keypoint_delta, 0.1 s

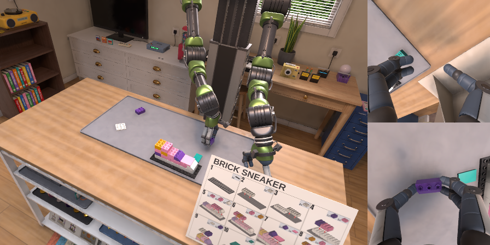R 186 757 843, 2 98 -17, -57 -13 -81, 41, tips 0 -29 145, 12 29 147, -12 29 146. L 320 684 589, -1 100 2, 35 2 -94, 56, tips 0 37 135, 12 -36 136, -12 -36 135. Base. Camera 1662, 5 61 79, 100 -8 0

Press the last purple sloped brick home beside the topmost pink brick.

R475480494482495444535478459t500525491i500478494m500479494 L500500500499500504502500496t500500500i500501499m500500500 B500500500
